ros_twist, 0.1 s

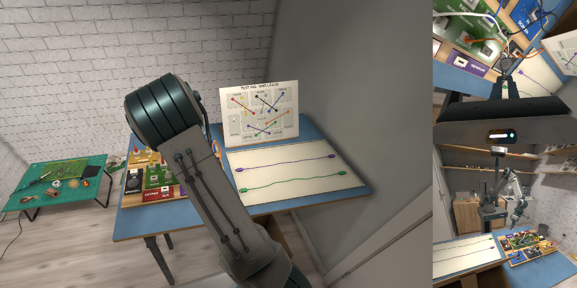R 571 21 960, 4 -39 -92, 62 -71 33, 11. Base. Head -16 43. Camera 3 127 1551, 70 -20 -68, -28 -96 0

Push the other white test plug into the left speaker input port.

twist: {linear: {x: 0.033, y: 0.189, z: 0.004}, angular: {x: 0.36, y: -0.44, z: -0.43}}
gripper: {position: 0.000}
cmd_vel: {linear: {x: 0.000, y: 0.000}, angular: {z: 0.00}}
head: {pan: 0.00, tilt: 0.00}
